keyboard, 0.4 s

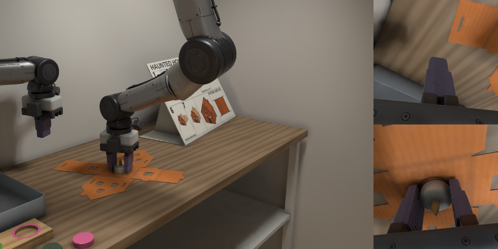R -187 437 1046, 0 100 0, 97 0 -25, 36. L -402 343 1067, -5 100 1, 97 5 -24, 0. Base. Camera 455, 0 29 96, 100 0 0

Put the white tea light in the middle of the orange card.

R> z21
